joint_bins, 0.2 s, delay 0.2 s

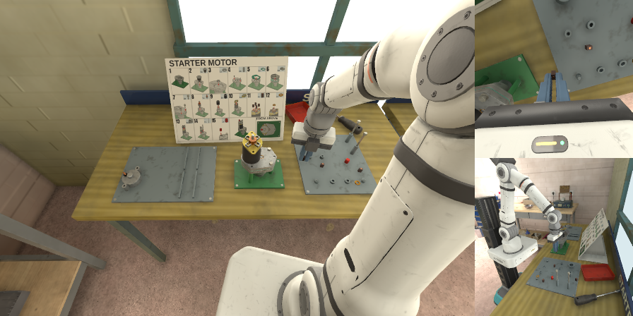R joints -8 10 125 -1 45 9, 452 54 77, 0 -1 -100, -1 -100 1, 7. Torso joints 407. Camera -3 167 605, 60 14 -79, 23 -97 0

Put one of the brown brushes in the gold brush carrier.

111 117 120 127 147 158 0 128
